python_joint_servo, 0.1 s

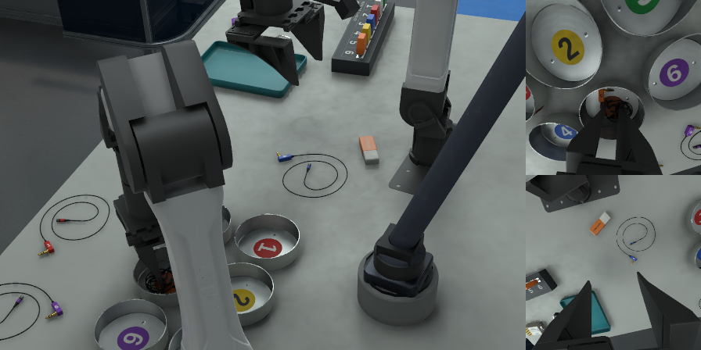R joints 12 -2 102 85 89 12, 251 -249 146, -9 -1 -100, 1 100 -1, 75. L joints 41 18 109 54 90 5, 274 113 14, -1 2 -100, 59 81 1, 21. Camera -230 690 781, 40 -67 -62, -87 -48 -5
right.servo_j([0.204, -0.039, 1.785, 1.484, 1.560, 0.217])
right.gripper.move(0.075)
left.servo_j([0.708, 0.313, 1.902, 0.948, 1.575, 0.080])
left.gripper.move(0.021)

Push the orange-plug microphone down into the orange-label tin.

left.servo_j([0.707, 0.313, 1.902, 0.948, 1.574, 0.076])
